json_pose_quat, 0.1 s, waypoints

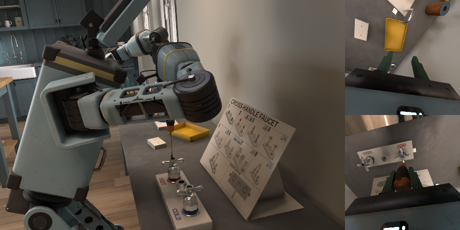R 320 -148 269, -1 0 -100, -2 100 0, 33. L 467 350 315, 30 7 -95, 88 36 30, 50. Base. Camera 111 -1109 570, 21 93 -29, 97 -24 -7
{"right": {"position": [0.320, -0.148, 0.269], "rotation": [0.003, 0.012, -1.000, 0.001], "gripper": 0.033}, "left": {"position": [0.467, 0.350, 0.315], "rotation": [0.107, 0.553, 0.819, 0.112], "gripper": 0.050}, "base": [0.000, 0.000, 0.000]}

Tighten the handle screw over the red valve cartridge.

{"right": {"position": [0.320, -0.148, 0.261], "rotation": [0.003, 0.056, -0.998, 0.001], "gripper": 0.000}, "left": {"rotation": [0.110, 0.555, 0.817, 0.112]}}
